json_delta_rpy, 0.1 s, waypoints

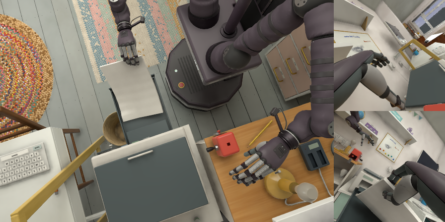R 478 42 221, 5 80 -60, 11 59 80, 6, tips 15 29 139, 21 51 140, 4 50 139, -12 45 134, -27 49 120. L 256 593 449, 67 21 -71, -67 -21 -71, 114, tips 15 25 137, 21 -109 141, 4 -109 140, -13 -110 136, -28 -111 118. Camera 470 458 1201, -5 -15 -99, -94 33 0

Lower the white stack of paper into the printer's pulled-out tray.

{"right": {"position": {"x": -6.7, "y": 21.9, "z": -52.2}, "rotation": {"roll": 1.8, "pitch": -3.1, "yaw": 4.7}, "grip": 0.00, "thumb": {"thumb_x": 3.2, "thumb_y": 28.0, "thumb_z": -10.0}, "index": {"index_x": -2.0, "index_y": -20.1, "index_z": -11.0}, "middle": {"middle_x": -0.4, "middle_y": -4.3, "middle_z": -1.6}, "ring": {"ring_x": 1.1, "ring_y": -1.4, "ring_z": -0.6}, "little": {"little_x": 0.0, "little_y": 0.7, "little_z": 0.4}}, "left": {"position": {"x": 0.0, "y": 0.6, "z": -0.1}, "rotation": {"roll": -0.1, "pitch": 0.3, "yaw": 0.2}, "thumb": {"thumb_x": -0.8, "thumb_y": 1.0, "thumb_z": -0.3}}}
